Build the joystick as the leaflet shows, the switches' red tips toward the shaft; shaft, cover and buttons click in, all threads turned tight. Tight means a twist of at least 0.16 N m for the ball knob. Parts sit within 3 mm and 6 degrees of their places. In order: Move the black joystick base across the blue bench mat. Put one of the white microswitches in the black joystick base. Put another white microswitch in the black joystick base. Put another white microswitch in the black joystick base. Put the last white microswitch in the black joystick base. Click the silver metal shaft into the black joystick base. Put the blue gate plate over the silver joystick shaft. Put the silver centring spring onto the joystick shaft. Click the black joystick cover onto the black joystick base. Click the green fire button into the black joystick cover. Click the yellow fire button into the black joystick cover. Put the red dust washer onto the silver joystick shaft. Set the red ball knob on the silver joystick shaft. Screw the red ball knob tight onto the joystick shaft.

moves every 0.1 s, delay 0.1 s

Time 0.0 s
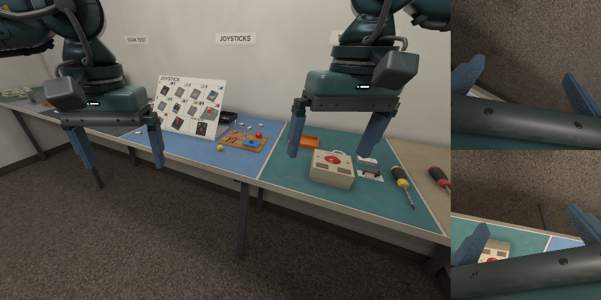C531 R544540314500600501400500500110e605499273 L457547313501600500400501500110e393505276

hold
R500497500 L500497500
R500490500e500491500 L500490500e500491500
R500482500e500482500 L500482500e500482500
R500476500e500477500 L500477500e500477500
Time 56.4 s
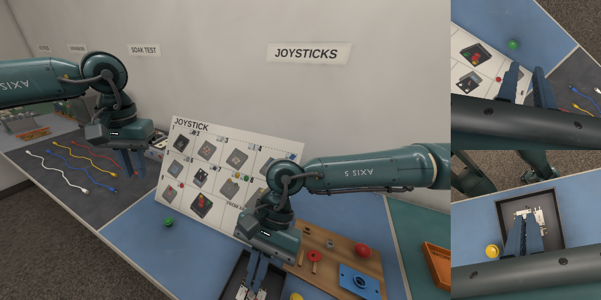C531 R513598289475587458413499550004e598535297 L450566329500600500400500508020e392516282

hold
hold
R500502499500500499500
R500503498501500498500 L500501500
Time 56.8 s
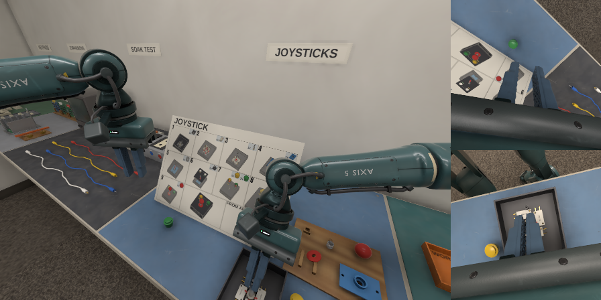C531 R513598289476588458413499550004e598535297 L450565329500600500400500508020e391516282

hold
hold
hold
R501499498
R501495498
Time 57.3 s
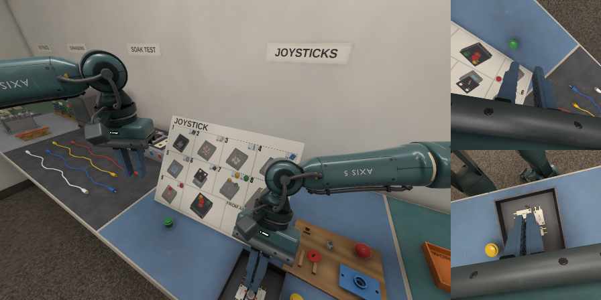C531 R513598289476588459413500550004e598535297 L450566329500600500400500509020e391516282

R500494498
hold
hold
hold
R500503500
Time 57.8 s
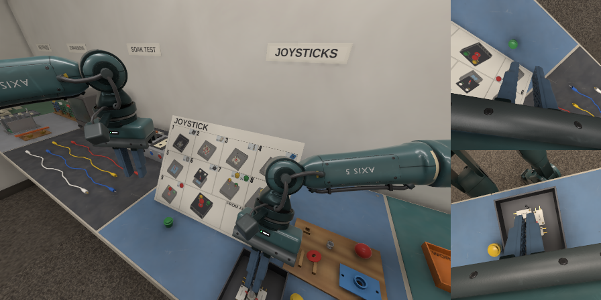C531 R513597289477588459413500550004e598534297 L450565329500600500400500508020e391516282

R500505500500500500514
R500504500
hold
hold
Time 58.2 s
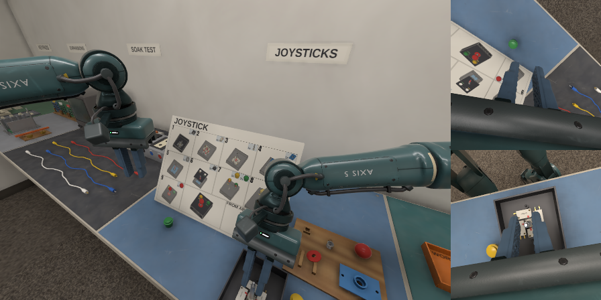C531 R513598289477588459413500550018e598535297 L450565329500600500400500509020e391516282

R500499500
R501490500500501500500
R505481501501503500522
R522482504504511497500e523483481
R542488507508520493500e538481466
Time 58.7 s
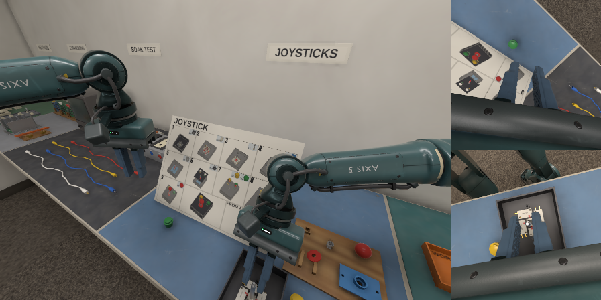C531 R515593289476589461415500553022e603531294 L450566329500600500400500509020e392516282

R556497508509527490500e548488454
R563504509509531488500e548498447
R565508509508532487500e543505445
R566510508507531486500e535511447
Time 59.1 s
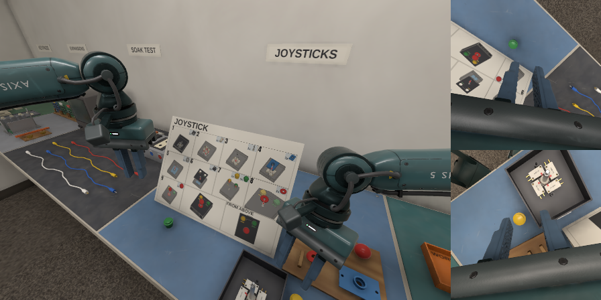C531 R539593293478596483444501583040e622529272 L450566329500600500400500508020e391516282

R565510507505530485500e526513453
R562511507503529485500e519514460
R553514506502525487500
R542516504501519489500
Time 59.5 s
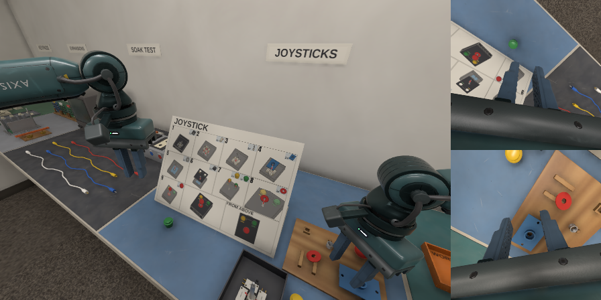C531 R565597296493600497485502599040e631536254 L450566329500600500400500509020e391516282

R525517502500511493500
R512515501499505496500
R503509500
R501503500
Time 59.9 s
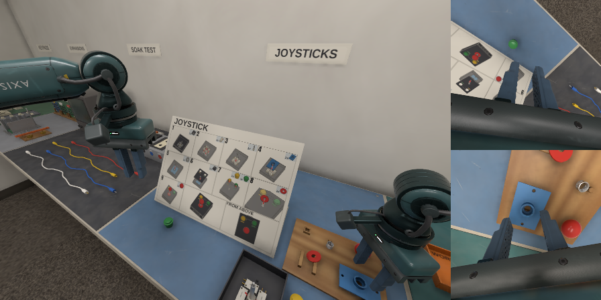C531 R575604296501600497500503600040e632538252 L450566329500600500400500508020e391516282

R500501500500500500500
hold
R500501500
R500506500501500500500
R499512500503500499500
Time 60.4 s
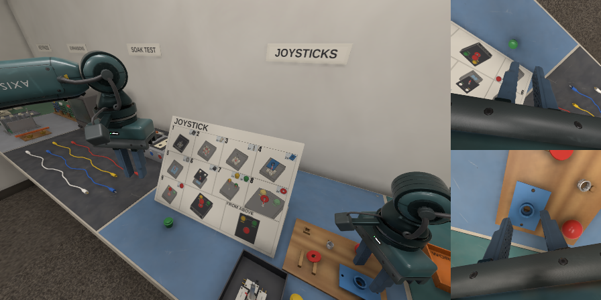C531 R575604297501600497500503600040e632538252 L450566329500600500400500509020e391516282

R499515500503500499500
R499515500503500500500
R499513501
R500510500
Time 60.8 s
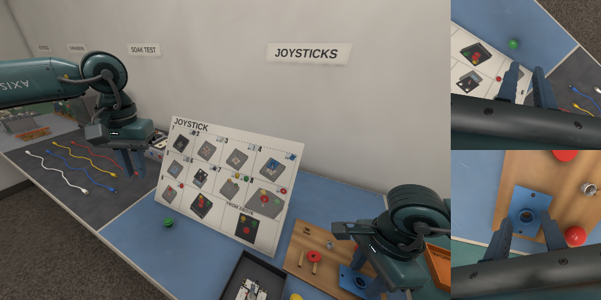C531 R574610297501600501500499600040e632540252 L450566329500600500400500509020e391516282

hold
hold
R500500500
R500500500500500499479
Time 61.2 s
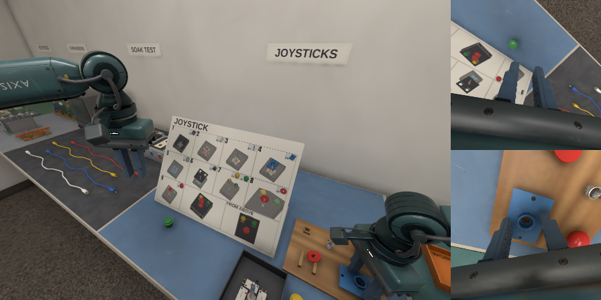C531 R574613297501600501500499600040e632540252 L450566329500600500400500509020e391516282

hold
hold
hold
hold
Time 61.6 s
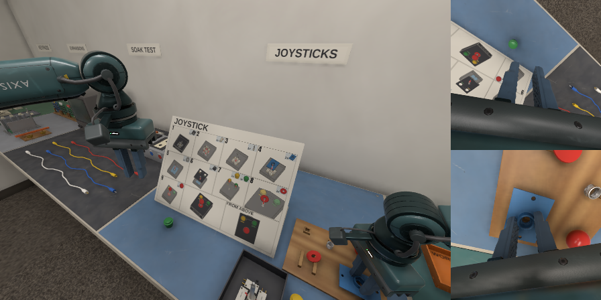C531 R574613297502600501500499600023e632540253 L450566329500600500400500509020e391516282

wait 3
R498492500500502500500
R494484499500505500500
R482478498500513500500
R469477497499523500500
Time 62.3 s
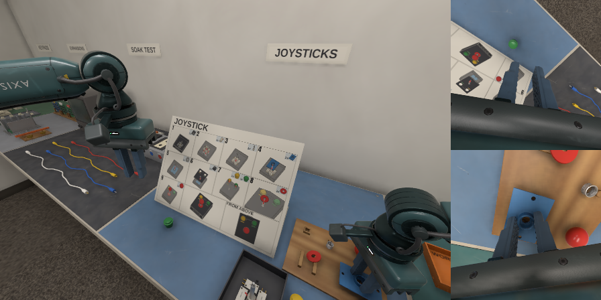C531 R572608296502600501506499600023e631538255 L450566329500600500400500508020e391516282

R456478496499532500500
R449480495500539501500e472475548
R445481495500542501500
R444482494500543501500
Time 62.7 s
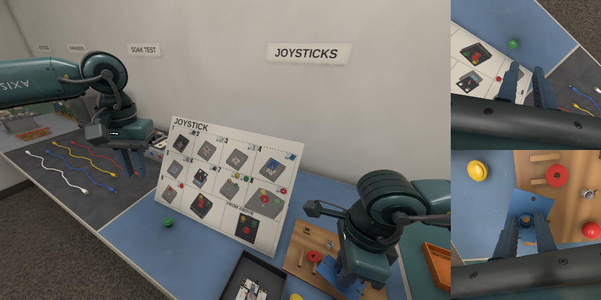C531 R553599294502600500552499586023e620528274 L450566329500600500400500508020e391516282

R443482495500543500500
R444483495500542501500e449474539
R448486496500539501500
R454490496500536501500
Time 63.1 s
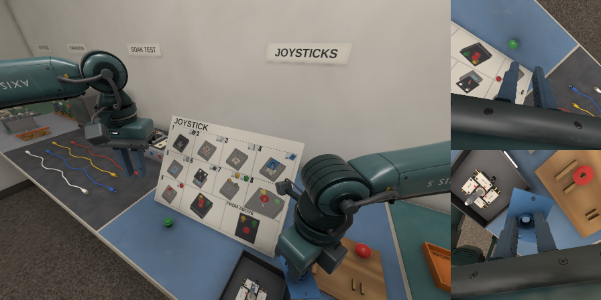C531 R529591292501600500591499541023e599518292 L450566329500600500400500508020e392516282

R462496497500530500500
R471503497500523500500
R484509498500513500500
R494512499500505501500
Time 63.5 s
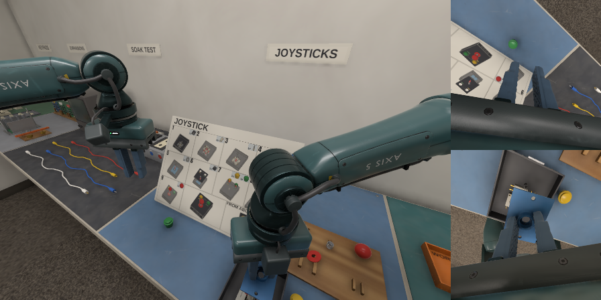C531 R514591291501600500600499502023e585515298 L450566329500600500400500509020e392516282

R499508500
hold
hold
R500509501500501500500
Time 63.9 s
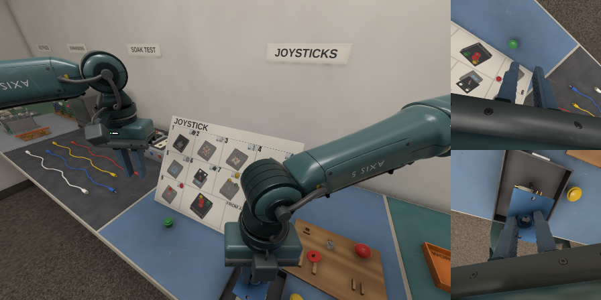C531 R513593290500600500600500500023e585516299 L450566329500600500400500509020e391516282

R500519501499501499500
R500528500
R500531500e492513508
R501532499
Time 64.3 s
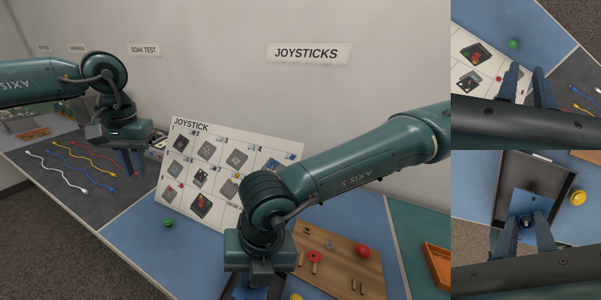C531 R514601291501600499600499500023e582521302 L450566329500600500400500509020e391516282

R500520500
R500512500
R500508500
R500505500
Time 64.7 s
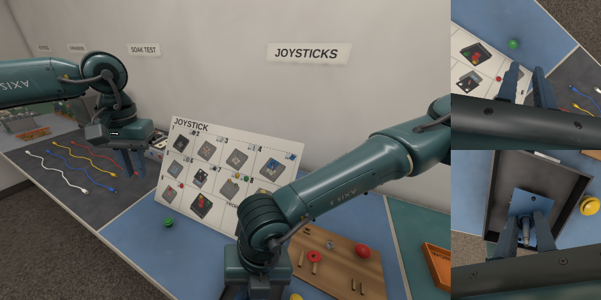C531 R513610291501600499600499500023e581525303 L450566329500600500400500508020e391516282

hold
hold
hold
R501500501500500500510
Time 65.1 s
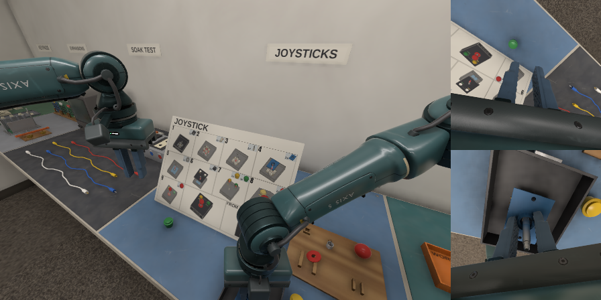C531 R513611291501600499600499500023e580525303 L450566329500600500400500508020e391516282

R501500501500500500508
R500500500
hold
R500494500
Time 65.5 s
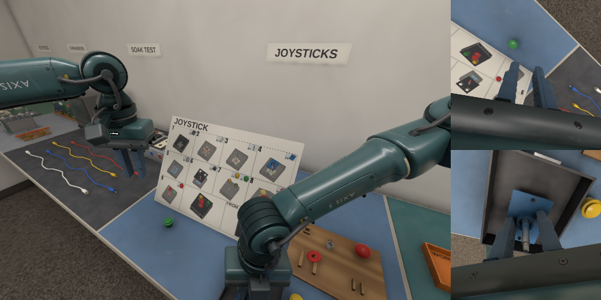C531 R514611291501600499600499500031e580525303 L450566329500600500400500508020e391516282

R500484500
R501470501
R503454501
R517455503500501500497
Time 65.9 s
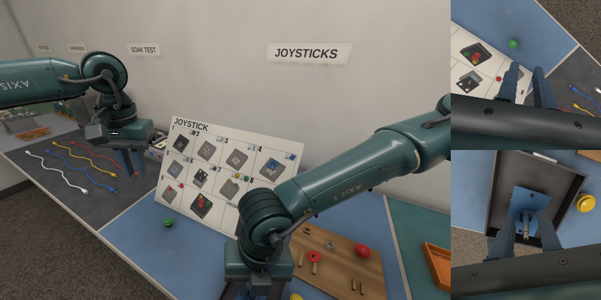C531 R514604291501600499600499500031e582521301 L450566329500600500400500508020e391516282

R540472507500503500500
R557491512500505500500e560503464
R561504515500505500500e560511460
R559510519500505500500
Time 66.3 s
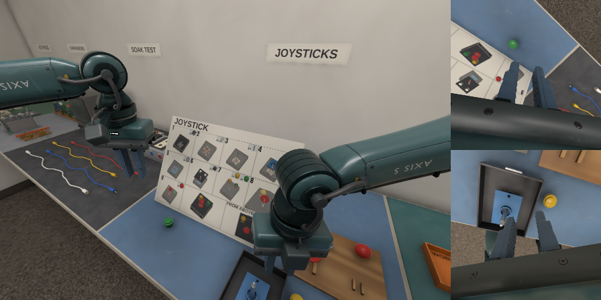C531 R528591294500600500600500495028e601517290 L450566329500600500400500509020e391516282

R558512526500505500500
R555513532501505499500
R552514538501505499500
R545515538500505499500
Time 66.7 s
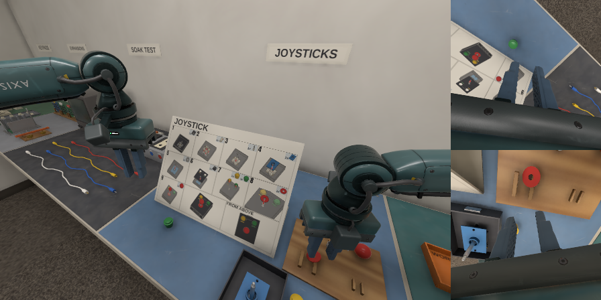C531 R555596306499600500599501487028e622528271 L450566329500600500400500509020e391516282

R538519533500504499500
R526520523501502499500e502505498
R514518512
R505512505
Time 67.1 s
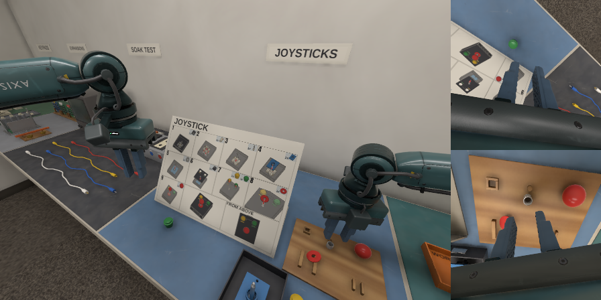C531 R570603318500600500598500483028e624531270 L450566329500600500400500508020e391516282

hold
hold
R499500500
hold
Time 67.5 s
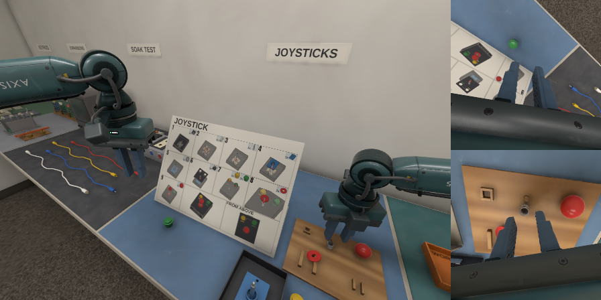C531 R570605319500600500598500483028e624531270 L450565329500600500400500508020e391516282

R499505500
R499514500
R499519501
R499518501500501500500
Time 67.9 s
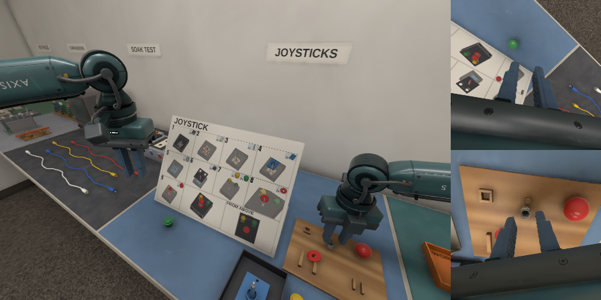C531 R570610319500600500598500483028e623533271 L450565329500600500400500509020e391516282

R499512500
R500505500
hold
hold
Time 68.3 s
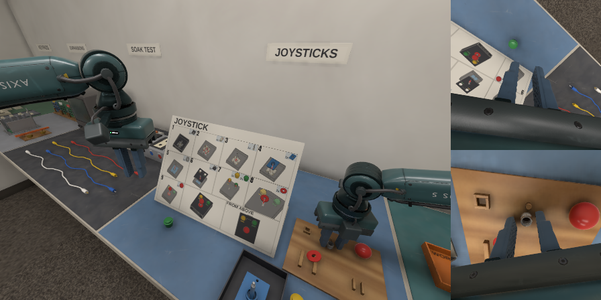C531 R570613319500600500598500482028e623534272 L450565329500600500400500509020e391516282

R500500500500500500485
hold
hold
hold
hold
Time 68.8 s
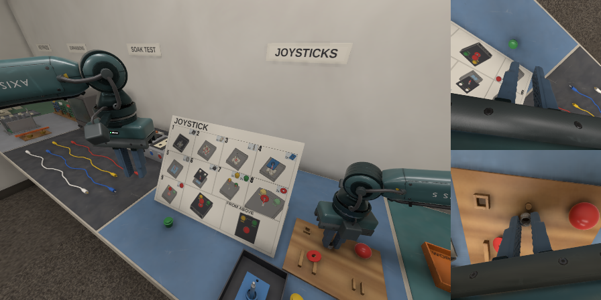C531 R570613319500600500598500482015e623534272 L450565329500600500400500509020e391516282

hold
R499490499
R494479497
R478471490
R461470481
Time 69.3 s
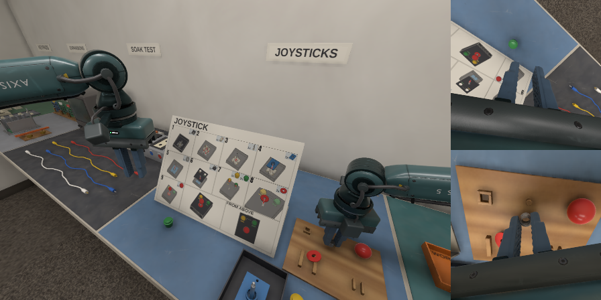C531 R568608318500600501598500482015e622531272 L450565329500600500400500508020e391516282

R451473475e482480520
R446477472e473478527
R444480472e468478530
R444481472e461480531
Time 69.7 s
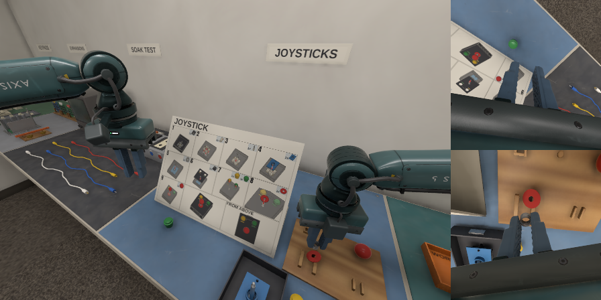C531 R546597307501600501598500482015e612523283 L450566329500600500400500509020e391516282

R444481472e457478529
R445482472e452478527
R449489475e452483524
R458497479e456490519
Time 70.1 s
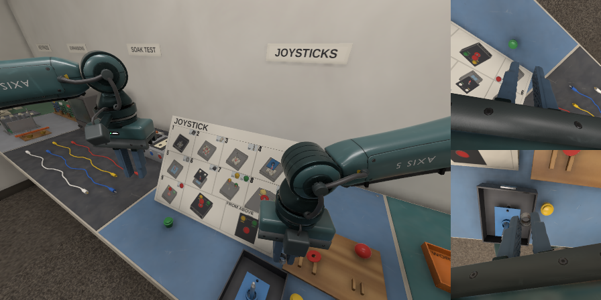C531 R523589295501600501598500482015e592514294 L450566329500600500400500509020e392516282

R474507487e471498513
R489512495499500501500
R497509499
R499503500
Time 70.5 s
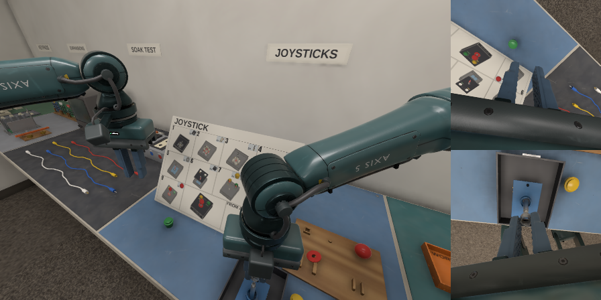C531 R514592291500600500598500482015e584514298 L450566329500600500400500509020e392516282

hold
hold
R501508500
R501516499
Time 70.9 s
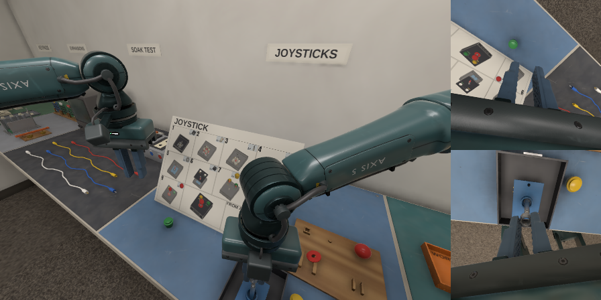C531 R513594291500600500598500482015e584515298 L450566329500600500400500509020e391516282

R501523499
R500527499
R500526500
R500520500
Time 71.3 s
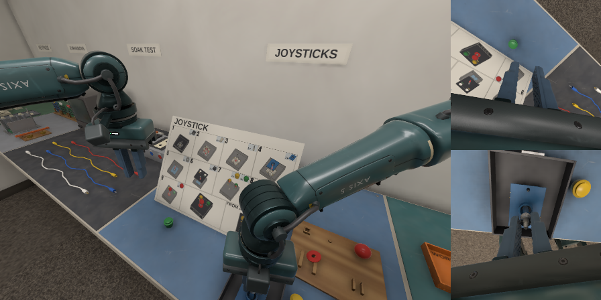C531 R513603290500600500598500482015e582519301 L450566329500600500400500508020e391516282

R500515500
R500511500
R500505500
hold
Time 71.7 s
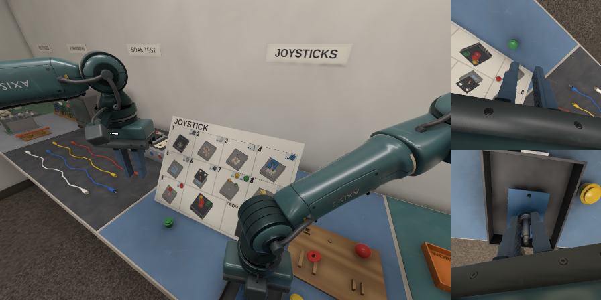C531 R513609290500600500598500482015e581523303 L450566329500600500400500508020e391516282

hold
R500500500500500500508
hold
hold
hold
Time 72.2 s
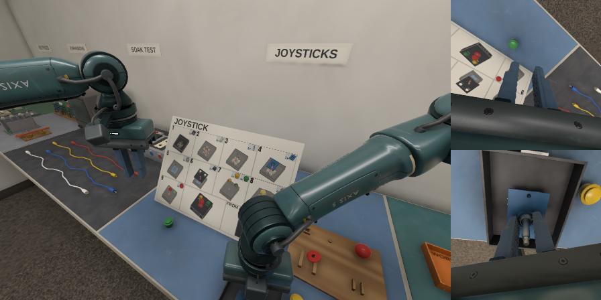C531 R513609290500600500598500482023e581523303 L450566329500600500400500509020e391516282

R500499500
R500493500
R500485500
R500474500
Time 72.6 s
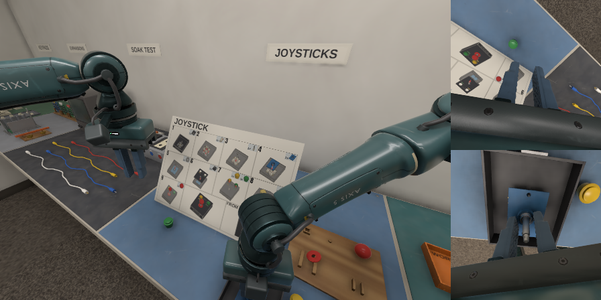C531 R513607290500600500598500482023e581523302 L450566329500600500400500509020e391516282

R500465501e506478489
R500465501
R500469500
R500478500
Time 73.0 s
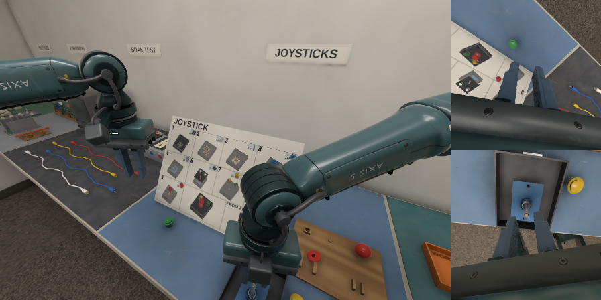C531 R513592290500600500598500482023e585514298 L450566329500600500400500508020e391516282

R500486501
R500494500
R500498500
hold
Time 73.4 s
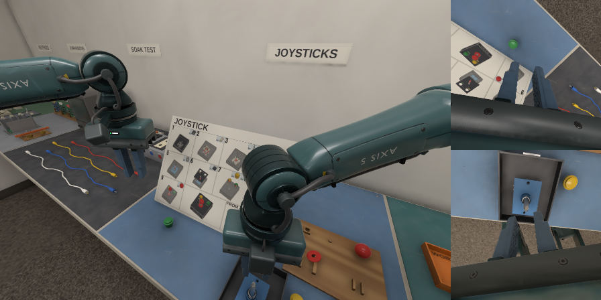C531 R513588290500600500598500482023e585512296 L450566329500600500400500509020e391516282

hold
L500499500
R500495500e499494501 L500495500e500495500
R500487500e499486501 L500487500e500486500
R500479500e499479500 L500479500e500479500
R500477499e499477500 L500476500e500477500
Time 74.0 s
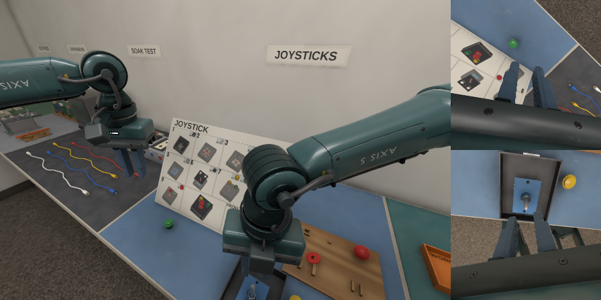C531 R513588290500600500598500482023e585511296 L450566329500600500400500508020e391515282

R500477500e499477500 L500477500e500477500
R500482500e499481501 L500482500e500480500
R500490500e499489501 L500491500e500489500
L500497500
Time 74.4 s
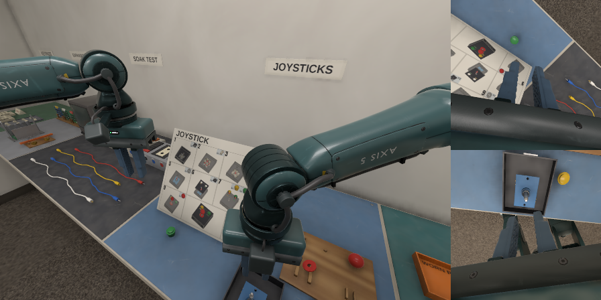C531 R513588290500600500598500482023e585512297 L450566329500600500400500509020e391516282

R500499500
R500498500 L500497500
R500497500 L500497500
R500496500e499496500 L500496500e500496500
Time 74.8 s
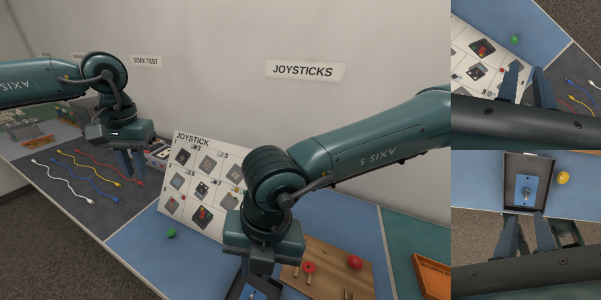C531 R513588290500600500598500482023e585512297 L450565329500600500400500508020e391516282

R500496500e499495501 L500496500e500494500
R500496500e499495501 L500496500e500494500
R500496500e499496500 L500496500e500496500
R500495500e499495500 L500495500e500496500
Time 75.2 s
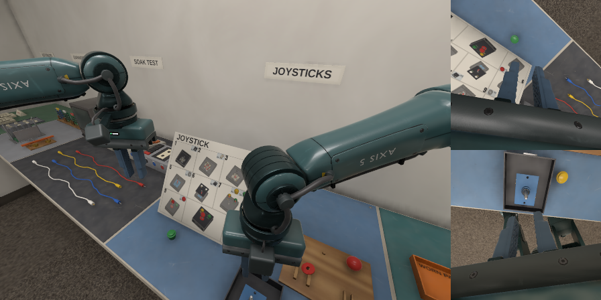C531 R513588290500600500598500482023e585512297 L450566329500600500400500509020e391516282

R500495500e500495500 L500495500e500495500
R500495500e500495500 L500496500e501496500
R500496500e500496500 L500496500e500496500
R500496500 L500496500e500496500
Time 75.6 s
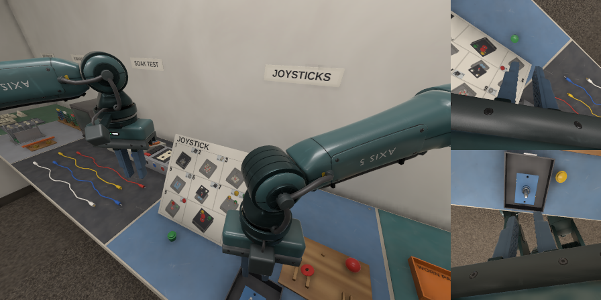C531 R513588290500600500598500482023e585512297 L450566329500600500400500508020e391516282

R500497500 L500497500
R500498500 L500498500
L500498500
hold
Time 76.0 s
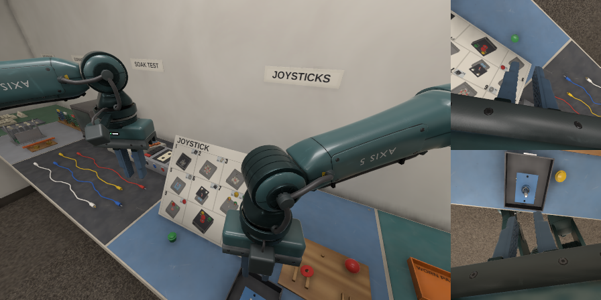C531 R513588290500600500598500482023e585512297 L450566329500600500400500508020e391516282

hold
hold
B500501501
B502506505
B505512510
